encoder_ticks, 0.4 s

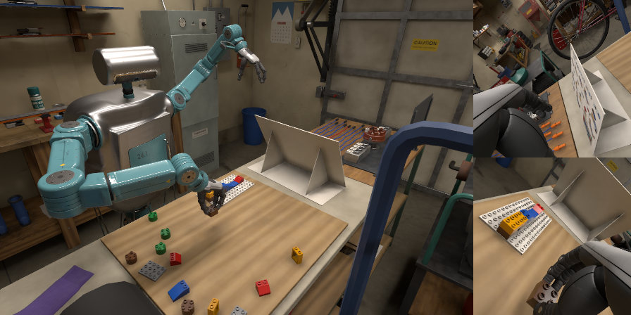R joints 93 43 -87 102 99 -55 -21, 489 -98 99, 0 0 -100, 25 97 0, 25, tips 16 27 124, 24 68 125, 6 67 125. L joints 40 108 12 99 109 -94 12, 347 478 407, 0 0 -100, -100 0 0, 96, tips 15 12 123, 21 -106 124, 4 -106 125. Torso joints 294. Base. Camera 909 -708 657, -42 79 -45, 88 47 1
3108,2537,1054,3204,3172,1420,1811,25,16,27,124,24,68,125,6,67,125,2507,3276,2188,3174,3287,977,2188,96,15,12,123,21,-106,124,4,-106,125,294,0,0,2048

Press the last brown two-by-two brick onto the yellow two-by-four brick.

3145,2442,1025,3313,3066,1447,2038,11,18,61,110,21,50,119,5,50,118,2506,3277,2188,3173,3287,977,2187,96,15,12,123,21,-106,124,4,-106,125,294,0,0,2048
